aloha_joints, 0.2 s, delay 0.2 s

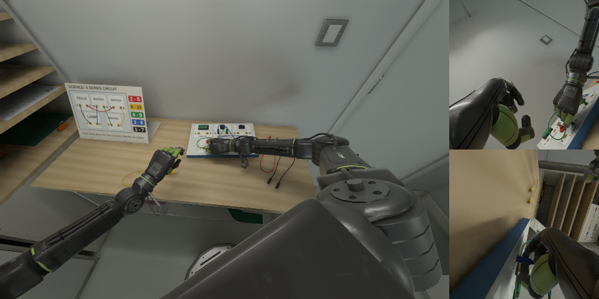R joints 42 53 -73 83 -10 6 4, 580 -240 42, 85 -4 -53, 8 100 5, 0, tips 15 36 105, 19 56 108, 7 45 63, -10 43 56, -22 41 51. L joints 51 34 -86 97 69 21 -25, 485 -65 171, 53 -69 -50, -10 53 -84, 10, tips 18 -29 106, 18 -65 107, 7 -43 74, -10 -40 67, -21 -39 60. Torso joints 437. Base. Head -29 50. Camera 87 -38 642, 56 -31 -77, -49 -87 0
[0.896, 0.599, -1.509, 1.690, 1.206, 0.358, -0.443, 0.10, 0.018, -0.029, 0.106, 0.018, -0.065, 0.107, 0.007, -0.043, 0.074, -0.010, -0.040, 0.067, -0.021, -0.039, 0.060, 0.731, 0.920, -1.272, 1.449, -0.170, 0.103, 0.063, 0.00, 0.015, 0.036, 0.105, 0.019, 0.056, 0.108, 0.007, 0.045, 0.063, -0.010, 0.043, 0.056, -0.022, 0.041, 0.051, 0.437, 0.000, 0.000, 0.000, -0.512, 0.874]

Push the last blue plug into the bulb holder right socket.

[0.898, 0.598, -1.508, 1.689, 1.207, 0.357, -0.443, 0.10, 0.018, -0.029, 0.106, 0.018, -0.065, 0.108, 0.007, -0.043, 0.074, -0.010, -0.040, 0.067, -0.021, -0.039, 0.060, 0.730, 0.920, -1.280, 1.447, -0.172, 0.100, 0.064, 0.00, 0.019, 0.051, 0.097, 0.022, 0.040, 0.098, 0.007, 0.045, 0.063, -0.010, 0.043, 0.056, -0.022, 0.041, 0.051, 0.436, 0.000, 0.000, 0.000, -0.511, 0.873]
